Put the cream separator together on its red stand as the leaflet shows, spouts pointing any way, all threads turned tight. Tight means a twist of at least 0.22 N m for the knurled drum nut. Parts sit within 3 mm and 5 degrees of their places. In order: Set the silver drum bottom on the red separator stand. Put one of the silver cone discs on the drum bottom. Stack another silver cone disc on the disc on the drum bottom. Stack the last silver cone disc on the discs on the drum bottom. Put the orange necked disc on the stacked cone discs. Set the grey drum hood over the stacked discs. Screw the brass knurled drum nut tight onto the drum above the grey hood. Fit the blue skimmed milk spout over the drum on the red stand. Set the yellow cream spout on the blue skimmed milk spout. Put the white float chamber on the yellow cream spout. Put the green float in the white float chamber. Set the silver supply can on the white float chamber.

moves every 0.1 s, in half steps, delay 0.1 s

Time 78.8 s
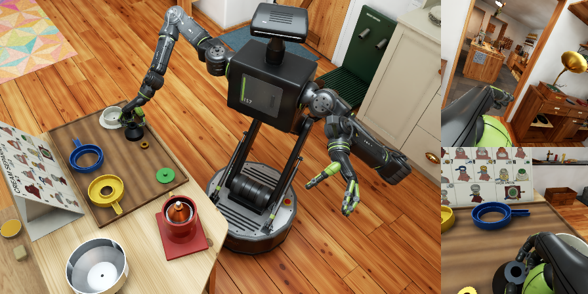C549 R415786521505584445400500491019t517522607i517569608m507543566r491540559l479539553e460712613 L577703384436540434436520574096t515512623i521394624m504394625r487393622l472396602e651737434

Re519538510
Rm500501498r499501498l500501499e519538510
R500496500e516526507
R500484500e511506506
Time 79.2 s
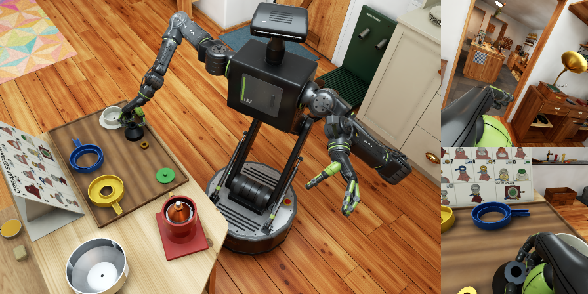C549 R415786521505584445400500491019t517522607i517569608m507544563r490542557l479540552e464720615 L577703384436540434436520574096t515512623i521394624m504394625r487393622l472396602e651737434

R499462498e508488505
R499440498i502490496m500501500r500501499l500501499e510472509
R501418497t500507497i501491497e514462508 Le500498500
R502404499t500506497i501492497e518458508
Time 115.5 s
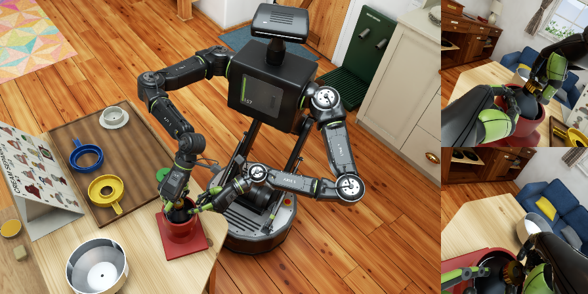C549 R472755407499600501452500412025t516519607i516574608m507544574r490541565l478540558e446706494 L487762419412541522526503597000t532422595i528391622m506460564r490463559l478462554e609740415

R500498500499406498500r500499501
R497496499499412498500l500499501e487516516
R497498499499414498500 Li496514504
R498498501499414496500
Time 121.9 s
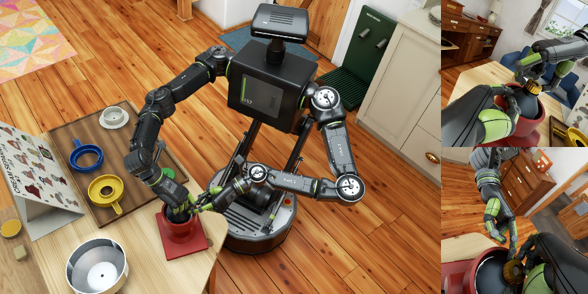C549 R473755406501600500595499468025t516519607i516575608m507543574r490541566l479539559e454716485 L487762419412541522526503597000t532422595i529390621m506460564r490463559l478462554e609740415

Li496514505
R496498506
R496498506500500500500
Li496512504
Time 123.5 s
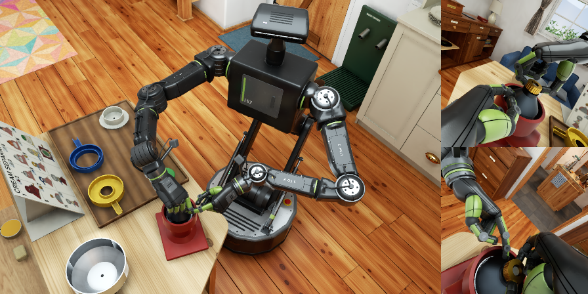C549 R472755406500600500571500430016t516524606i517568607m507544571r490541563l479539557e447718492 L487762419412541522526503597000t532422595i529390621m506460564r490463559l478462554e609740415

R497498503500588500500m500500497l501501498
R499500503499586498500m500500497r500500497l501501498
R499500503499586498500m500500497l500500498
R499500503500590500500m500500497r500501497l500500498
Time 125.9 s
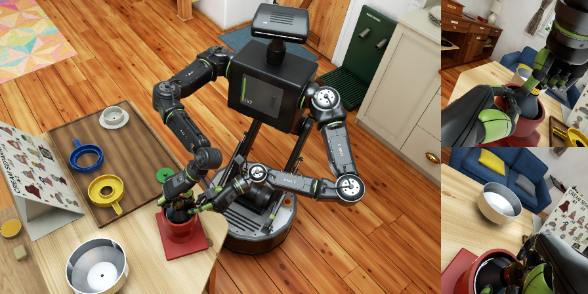C549 R472755407499600501407500464025t516518607i516574607m507543573r490540562l478540555e461706482 L487762419412541522526503597000t532422595i528391622m506460564r490463559l478462554e609740415

R499498503499390498500r500500502l501499503e428508564
R500498500499390498500r500500502l500500502
R500498500499396498500r500500502
R500500500499404498500l500500501e469510538
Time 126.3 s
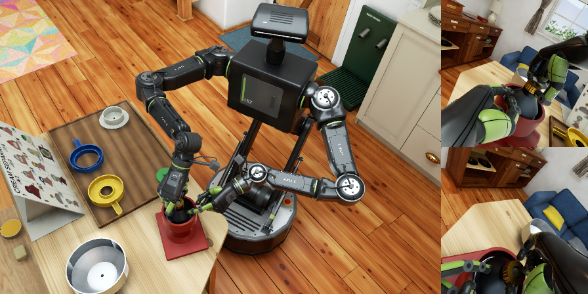C549 R472755407499600501463500407025t517519606i516574607m507543574r490540565l479539559e445707495 L487762419412541522526503597000t532422595i528390621m506460564r490463559l478462554e609740415

R500498500499410496500
R498496501499412496500
R498498501499414498500
R498498501499414498500
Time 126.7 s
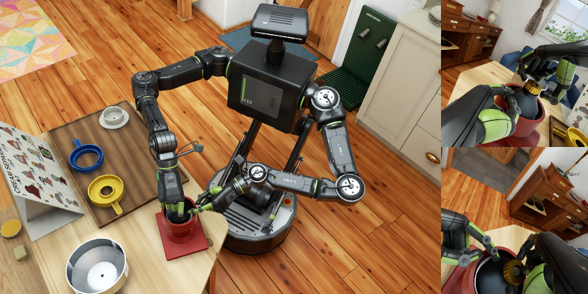C549 R472755406500600500529500404024t517519606i516574607m507543574r490540566l479539559e440711501 L487762419412541522526503597000t532422595i528390621m506460564r490463559l478462554e609740415

R500498500499414498500 Li497513504
R500498500499414498500
R501498502500424500500
R501500504498436501500
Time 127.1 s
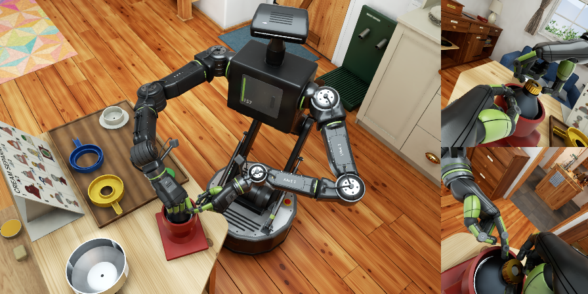C549 R473755406501600500580500440024t517519606i516574607m507543574r490540566l479539559e446717493 L487762419412541522526503597000t532422595i529390621m506460564r490463559l478462554e609740415

R499498503498444501500
R497498503500448500500
R500498504500464500500 L491510514
hold
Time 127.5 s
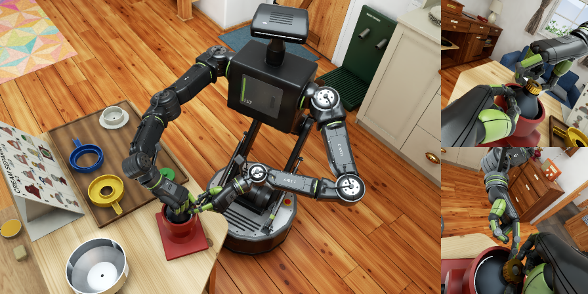C549 R473755406501600500597499477024t517519606i516574607m507543574r490540566l479539559e460715481 L487762419412541522526503597000t532422595i529390621m506460564r490463559l478462554e609740415

hold
hold
R497500503500502500500t500502500i500497500
R500500504500506500500t500504500i500495500
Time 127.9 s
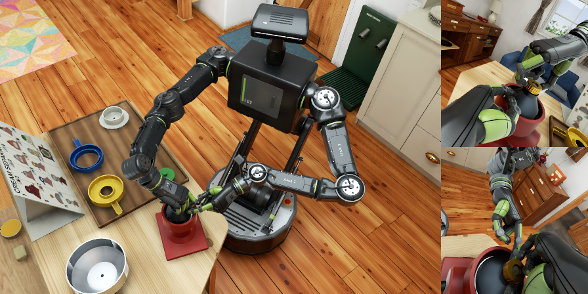C549 R473755406501600500598499479024t517519606i516574607m507543574r490540566l479539559e463714480 L487762419412541522526503597000t532422595i529390621m506460564r490463559l478462554e609740415

R500500504500508500500
R497500503500512500500i500495500
R496498501500532500500i500495500 Li496512504
R495498504500554500500t500498500i500500501
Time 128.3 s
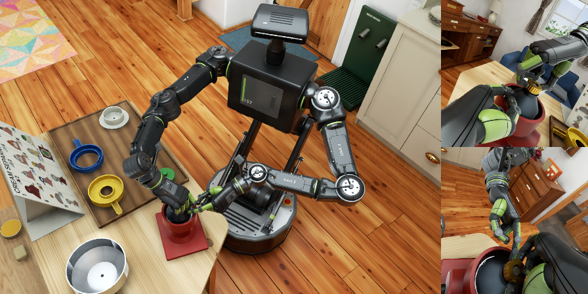C549 R473755406500600500594500466018t516523606i517568608m507543574r490540566l479539559e456716484 L487762419412541522526503597000t532422595i529390621m506460564r490463559l478462554e609740415

R496498506500566500500t500501500i500498499
R495500504500574500500t501505499i501495497m500500497r500500498l501500498
R496500501497582499500t501507498i502492496r500500497e450494554
R497500503497586499500i501493497m500500497l501501497
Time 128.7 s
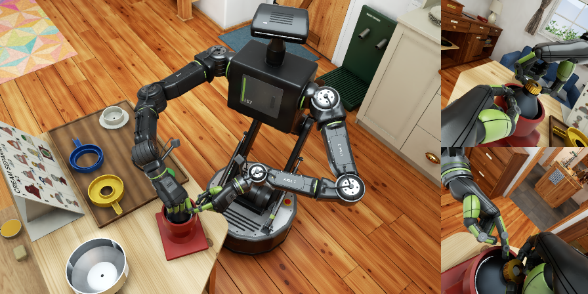C549 R472755406500600501569501428017t516524606i517568607m507543572r490540565l479539558e446719493 L487762419412541522526503597000t532422595i529390621m506460564r490463559l478462554e609740415

R497498503500588500500t501507498i501492498m500500497r500500497l501500497
R497500503500586500500m500500497r500500497
R497500503500588500500m500500497l500500498 Li497512503
R497500503499592498500m500500497r500500497l500500498
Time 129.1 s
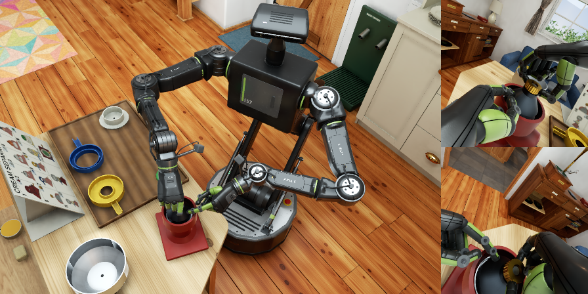C549 R472755407500600501503501400016t517524606i517568607m507543568r490540561l479539555e440712500 L487762419412541522526503597000t532422595i529390621m506460564r490463559l478462554e609740415

R497500503500596500500 Li497513503
R496500501500602500500m500500497r500501497l500501498
R496500501500608500500
R496500501501612502500
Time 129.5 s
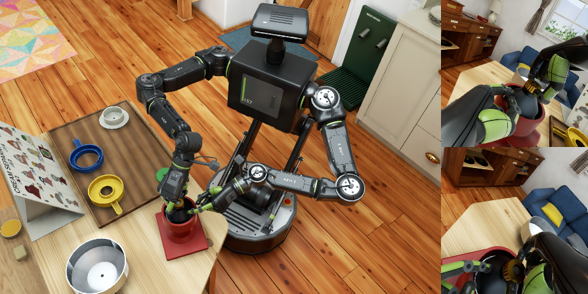C549 R472755407501600500443501418016t517524606i517568608m507543565r490540558l479540553e445709495 L487762419412541522526503597000t532422595i529390621m506460564r490463559l478462554e609740415

R496500501501612502500m500501498r500501499l500501499
R496500501501612502500e590498433 L491512514
R496500501502608499500e598494436 Li496514504
R496500501502596499500m500501500r499501499l500501499
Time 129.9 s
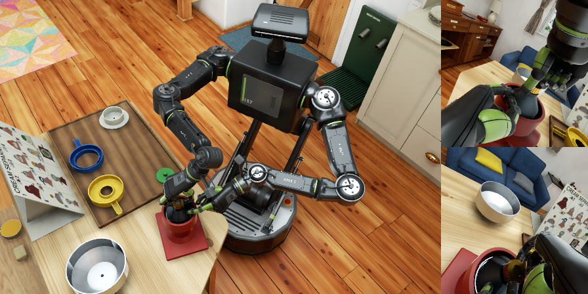C549 R473755407500600500401500487017t516524606i517568608m507544563r490541557l478541552e460708481 L487762419412541522526503597000t532422595i529389621m506460564r490463559l478462554e609740415

R496500501502586499500
R497500503502566499500t502504499i501496499r500501500e584502468
R495500504t501500500i500499500m500499500r501499501l500499501 Li495515505
R494500502502504499500t500498500i500502500
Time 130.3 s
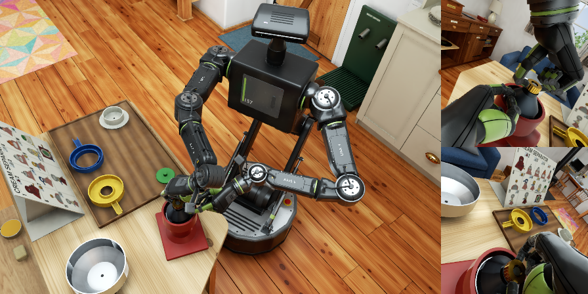C549 R473755407500600500408500540017t515524607i517568608m507545563r490542556l478542551e479709472 L487762419412541522526503597000t532422595i529389621m506460564r490463559l478462554e609740415

R495500504502494499500t500495501i500504500
R495500504502478499500t499494501i499506499m500500502r500500502l500500501
R495500504499448498500t500495500m500500506r500498503l500500503
R497500503499424498500t501498499r499499505l501499503
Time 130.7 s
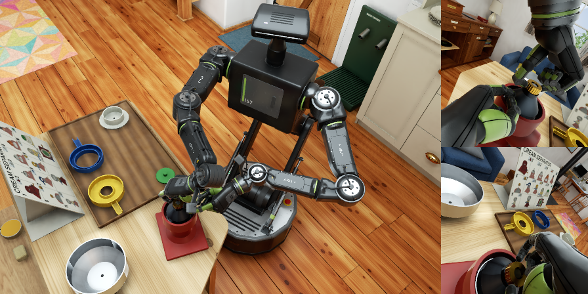C549 R472755407499600500402499521026t514518608i516574608m507544565r491540559l478541553e473708474 L487762419412541522526503597000t532422595i529390622m506460564r490463559l478462554e609740415

R497498503501408497500t502501499m500500506e419482544 L491510514
R499498503501398497500m500500505l501498503
R499498503499392498500m500500505r500500502l501498503
R499500503499390498500r500500502e421502567
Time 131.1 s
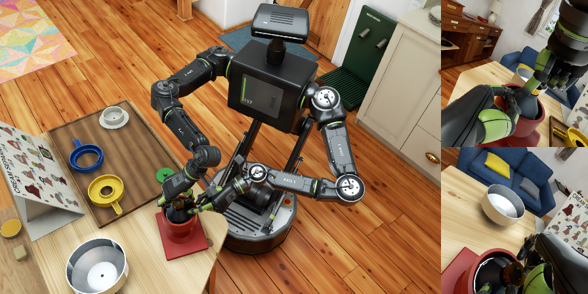C549 R472755407500600501409500459026t516519607i516575607m507544572r490540562l479539556e459705483 L487762419412541522526503597000t532422595i528390622m506460564r490463559l478462554e609740415

R499500503499390498500r500500502l500500502
R500498500499390498500r500500502
R500498500499396498500e460514546 L492512514
R500498500499406498500r500501501l500501501
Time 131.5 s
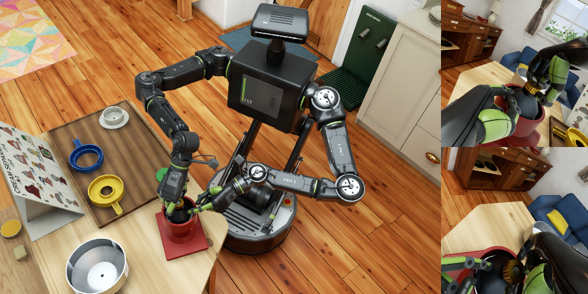C549 R472755407499600501469501405025t516519607i516575607m507544574r490539565l479539559e444708496 L487762419412541522526503597000t532422595i528390622m506460564r490463559l478462554e609740415

R500498500499412496500e485520517 Li497514503
R499498498499414496500
R497496499499414498500
R501500502499414498500
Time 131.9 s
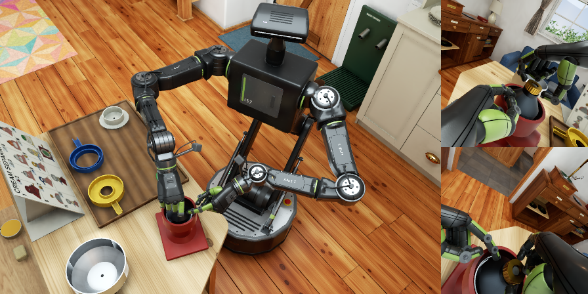C549 R472755406499600501541501409025t516519607i516575607m507544574r490540566l479539559e441713500 L487762419412541522526503597000t532422595i529391621m506460564r490463559l478462554e609740415

R501498502499412498500 Li496514504
R499498503499414498500e551526444
R501498502497426499500
R499500503498438501500
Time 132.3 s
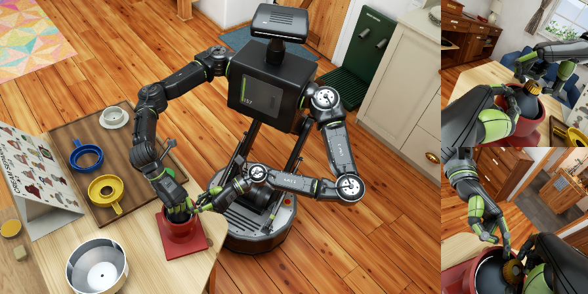C549 R473755406501600500583499444025t516519607i516575607m507544574r490540566l479539560e447718492 L487762419412541522526503597000t532422595i529390621m506460564r490463559l478462554e609740415

R499496503500444500500 Li495514504
R499498503500452500500
R499498503500474500500
hold
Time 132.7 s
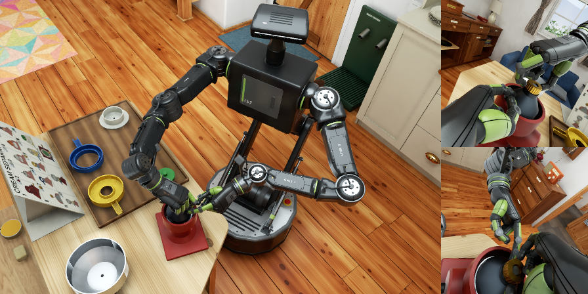C549 R473755406501600500598499479025t516519607i516575607m507544574r490540566l479539560e461715481 L487762419412541522526503597000t532422595i529390621m506460564r490463559l478462554e609740415

Li495513504
R498500505
hold
L491512514
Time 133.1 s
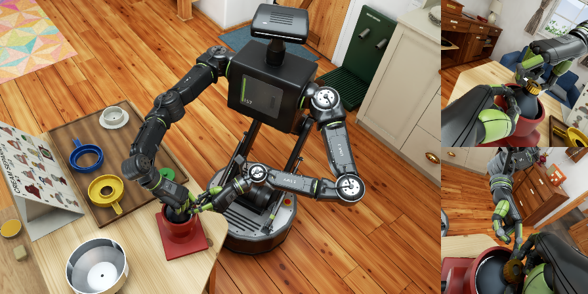C549 R473755406501600500598499479025t516519607i516575607m507544574r490540566l479539560e463715479 L487762419412541522526503597000t532422595i529390621m506460564r490463559l478462554e609740415

Rt501505500i501495500
R501498502498504501500
R501500504498506501500
R500500504500506500500t499500500i501495500 Li496514505
R499498503500516500500t499496500i500495500
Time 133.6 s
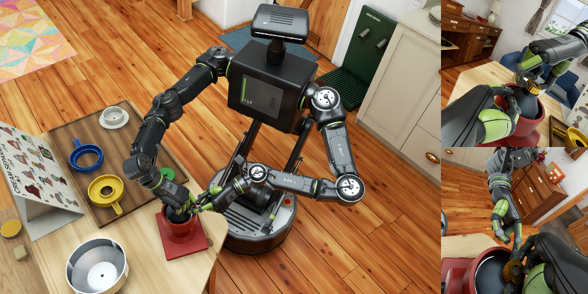C549 R473755406500600500597500477019t517523607i517570607m507544574r490540566l479539560e461716481 L487762419412541522526503597000t532422595i529390621m506460564r490463559l478462554e609740415

R498498501500542500500t500499500i499500500 L492510514
R495500504500562500500t501504499i500499499m500500499r500500499l500500499e430516557 Li496513504
R496500506499570498500t501508498i501496498m500500497r500500497l500500497
R498498505499578498500t501509497i501492497l501500497 L491512514
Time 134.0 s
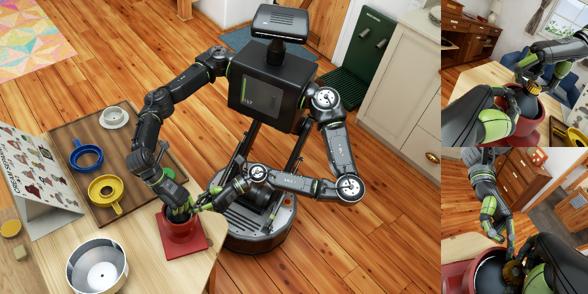C549 R473755406500600500587501451020t516521607i517568608m507544574r490540566l479539559e451718488 L487762419412541522526503597000t532422595i529390622m506460564r490463559l478462554e609740415

R497498503500584500500t501507498m500500497r500500497e456486552
R497498503500586500500m500500497r500500497l501501498 L492510514
R497500503499586498500t501507498m500500497l501500498 Li496512503
R497500503499588498500t501507498i501492497m500500497r500500497l500500498
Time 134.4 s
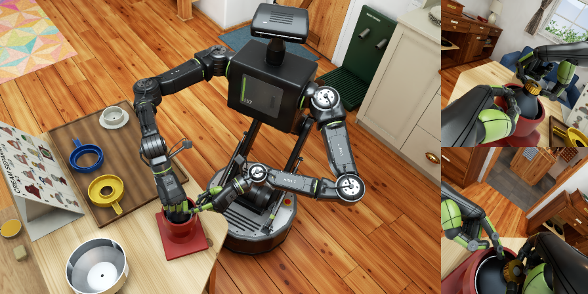C549 R473755406499600500544501410017t516524606i517568607m507544570r490540562l479540556e441716499 L487762419412541522526503597000t532422595i529390622m506460564r490463559l478462554e609740415

R499500503500590500500m500500497r500500497l500500498
R499500503501592502500m500500497l500500498 Li496514503
R499500503500598500500m500500497r500501497l500501498
R497500503500604500500
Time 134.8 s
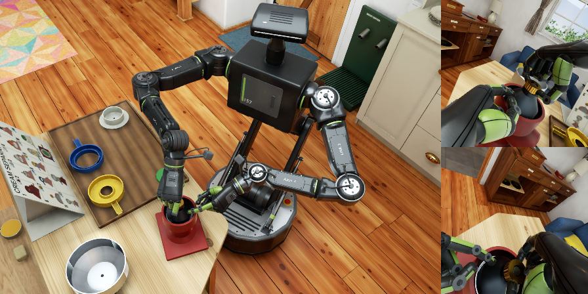C549 R472755407500600500479500402016t516524606i517568607m507544566r490540559l479540553e442710499 L487762419412541522526503597000t532422595i528390621m506460564r490463559l478462554e609740415

R497500503501610502500m500501498l500501499 L491512514
R498500501503612501500
R498498501503612501500r499501499l500501499 Li497515504
R499500503503612501500e595498435
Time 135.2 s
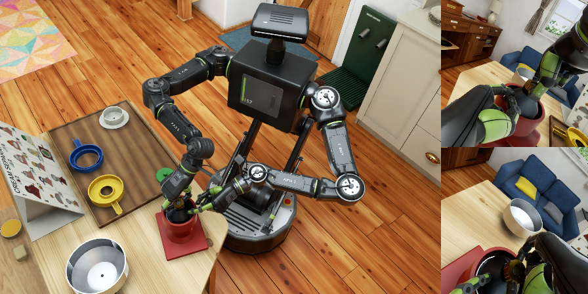C549 R473755407501600500416500446017t516524606i517568608m507545564r490541557l478541552e453708487 L487762419412541522526503597000t532422595i529390621m506460564r490463559l478462554e609740415

R499500503501604502500
R499498503501592502500m500500499r500502499
R499498503502580499500t502506498i501493497r500501500e599502455
R499498503502552499500t501502499i500497499 Li495516505
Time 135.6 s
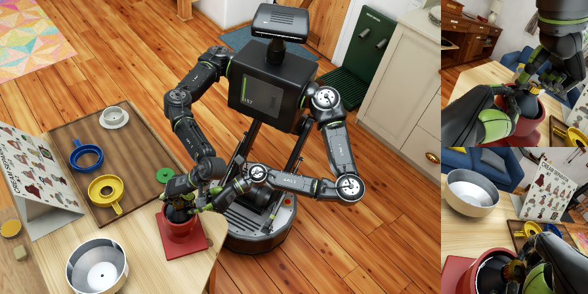C549 R473755407500600500402500519017t515525607i517568608m507545563r490542556l478542551e472709475 L487762419412541522526503597000t532422595i529390621m506460564r490463559l478462554e609740415

R499498503502518499500t500499500i500501500m500500501r500499500
R497500503502498499500t500497500i500502500m500500501r500499500
R497498503501492497500t500494500i500504499 Li495515504
R497498503499468498500t500494500i499506500m500499504r500500503l500499503
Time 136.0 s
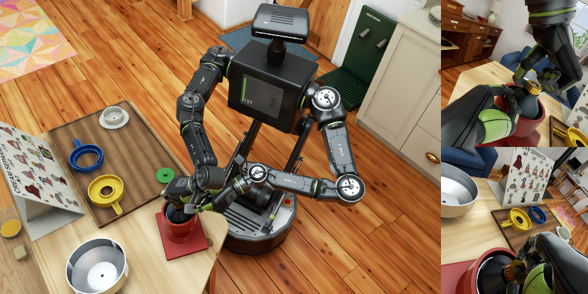C549 R473755407500600501408499538020t515523607i517570608m507545563r490542556l478542551e480709472 L487762419412541522526503597000t532422595i529391622m506460564r490463559l478462554e609740415

R498498505500436500500t501497500i499504500m500498507r500499504e430484529 Li496514504
R496500506500416500500m500498508r500497505l501498506
R495500504501402497500t501501500m500500506r500499506l500499503
R497498503501394497500m500500504l500500503e414488559
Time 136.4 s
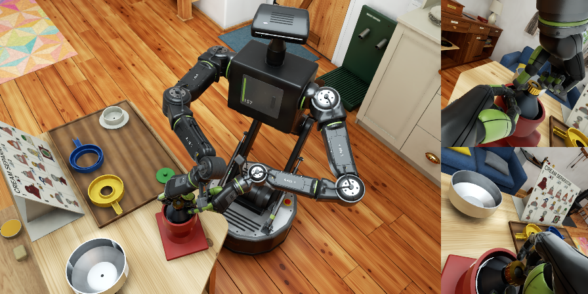C549 R473756407499600500400499499025t516518607i516574608m507543570r490540560l478540555e467707478 L487762419412541522526503597000t532422595i529391622m506460564r490463559l478462554e609740415

R499498503499392498500r500501503l500500502
R500498500499390498500r500500502
R500498500499390498500e438512561 L492510514i496514504
R500498500499392498500r500500501l501500501
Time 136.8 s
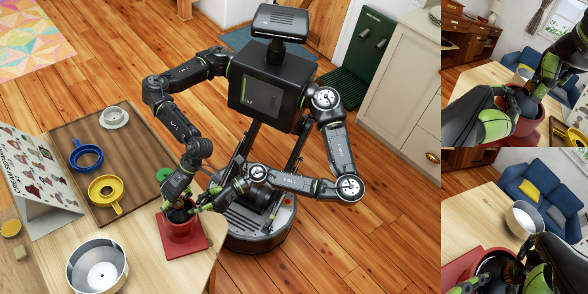C549 R472755407500600501432500427025t516519607i516574608m507543574r490540565l478540558e449706491 L487762419412541522526503597000t532422595i529390622m506460564r490463559l478462554e609740415

R498498501499400498500e465512542 L491510514
R498500501499408498500
R500496500499414496500l500499501
R500498500499418496500
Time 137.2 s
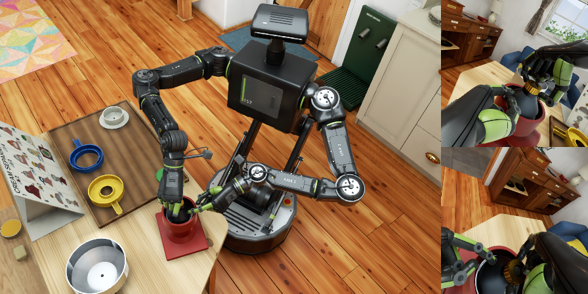C549 R473755407499600501509501400024t516519607i516574608m507543574r490540566l479540559e440711501 L487762419412541522526503597000t532422595i529390622m506460564r490463559l478462554e609740415

R498498501497418499500
R498498501497414499500
R500498500500412500500
R501498502500418500500 Li496513503
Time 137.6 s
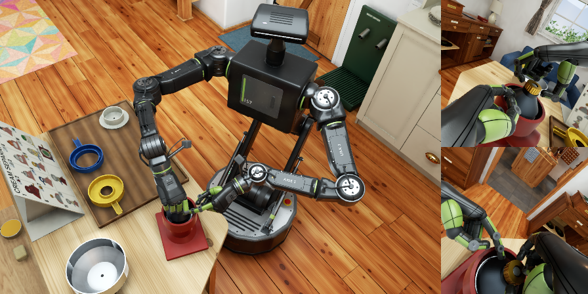C549 R473755406500600500559500419024t516519607i516574608m507543574r490540566l478539560e443716497 L487762419412541522526503597000t532422595i529390622m506460564r490463559l478462554e609740415

R501498502500430500500
R499500503498440501500
R499498503498444501500
R500498504500458500500
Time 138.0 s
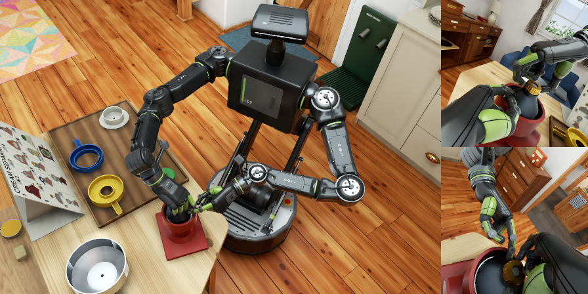C549 R473755406500600500592500461024t516519607i516574608m507543574r490540566l478539560e454717485 L487762419412541522526503597000t532422595i528390621m506460564r490463559l478462554e609740415

R500498504
hold
hold
R497498503500500500500 Li497514504
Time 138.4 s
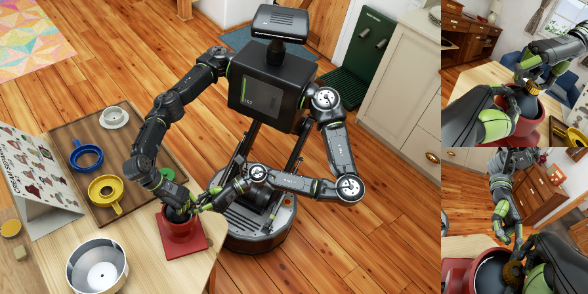C549 R473755406501600500598499479024t516519607i516574608m507543574r490540566l478539560e462715480 L487762419412541522526503597000t532422595i528390621m506460564r490463559l478462554e609740415

L491514514
L489516515
L487514516
L485514517
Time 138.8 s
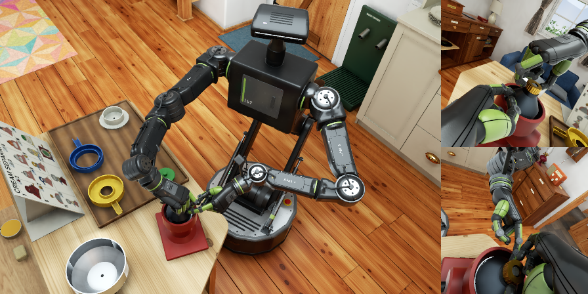C549 R473755406501600500598499479024t516519607i516574608m507543574r490540566l478539560e463714479 L487763419412541522526503597000t532422595i529390621m506460564r490463559l478462554e609741415

hold
L487516516i495514505
hold
hold
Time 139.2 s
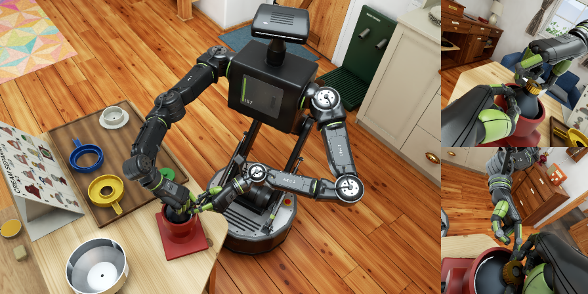C549 R473755406500600500598500479024t516519607i516574608m507543574r490540566l478539560e463714479 L487763419411541521525504597000t532422595i530390621m506460564r490463559l478462554e608741415

Ri500499500 L486514514
R497500503500502500500t501504500i501495500 Li495514504
R495498504500506500500 L484516515
R495498504500508500500i501495500
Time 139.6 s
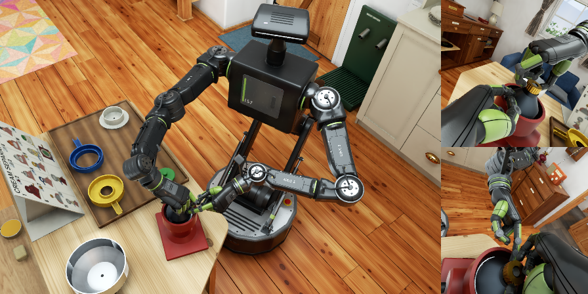C549 R473755406500600500598500478021t516521607i517572608m507543574r490540566l478539560e463715479 L487763419411541521525504597000t532422595i529390622m506460564r490463559l478462554e608741415

R494498502497508499500t500502500i500495500
R496500501499506498500t500503500i500495500
R496500501500510500500t500502499i500496499 Li494514504
R496500501500534500500t501510496i502489494m500500498r500500498l501501498 L485518517
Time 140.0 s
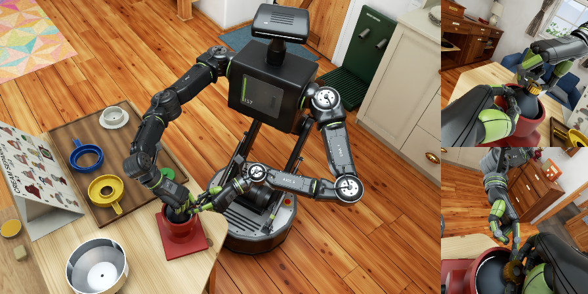C549 R473755406501600500596499473017t517523607i517568608m507543574r490540566l478539560e459716482 L487763419411541520524504597000t532422595i529390621m506460564r490463559l478462554e608742415

R494500502500560500500t502519492i504483490m500500497r500500497
R493500505500572500500t502520492i504482490m500500497l501500497 Li494515504
R495500504500580500500t503522491i504479489m500500497r500500497l500500497e443496558
R495500504500586500500m500500497r500500497
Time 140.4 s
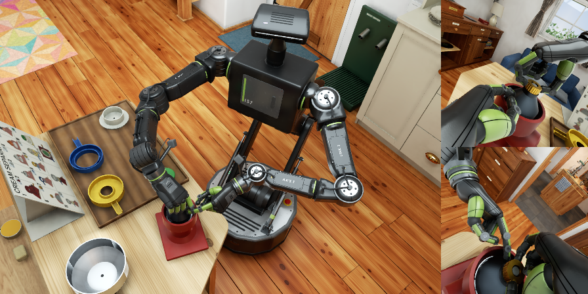C549 R473755406500600500575500434016t516525606i520567608m507543571r490540563l479539557e448719491 L487763419411541520524505597000t532422595i529389621m506460564r490463559l478462554e608742415

R495500504499588498500m500500497r500500497l500500498 Li494516504
R495502504499586498500m500500497r500500497l501501498
R495502504500584500500 L485518517
R497502503500588500500m500500497r500501497l500501498 Li494517505
